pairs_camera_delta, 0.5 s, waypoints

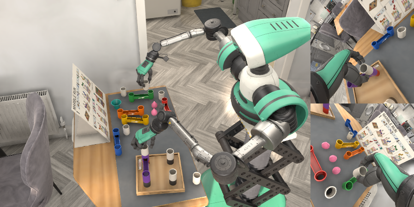R -56 -119 1803, 3 76 64, -75 44 -49, 27, tips 15 26 124, 24 67 125, 7 67 125, -10 42 56, -22 42 51. L -50 199 1431, 3 77 64, 100 -4 -1, 44, tips 15 -17 124, 24 -75 125, 6 -76 125, -10 -40 60, -22 -41 53. Base. Camera 1942, -4 -76 -64

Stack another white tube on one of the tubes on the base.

R: position x=+30 y=+54 z=-115 rotation rx=-0.3 ry=+0.0 rz=-0.1 grip=-15 thumb thumb_x=+2 thumb_y=+25 thumb_z=-8 index index_x=-2 index_y=-13 index_z=-4 middle middle_x=+0 middle_y=-13 middle_z=-5 ring ring_x=+0 ring_y=+1 ring_z=-1 little little_x=+0 little_y=+0 little_z=+0 | L: position x=+50 y=+5 z=-42 rotation rx=+0.4 ry=+9.5 rz=+8.3 grip=+2 thumb thumb_x=+0 thumb_y=+0 thumb_z=+0 index index_x=+0 index_y=-1 index_z=+0 middle middle_x=+0 middle_y=-1 middle_z=+0 ring ring_x=+0 ring_y=+0 ring_z=+4 little little_x=+1 little_y=+2 little_z=+5
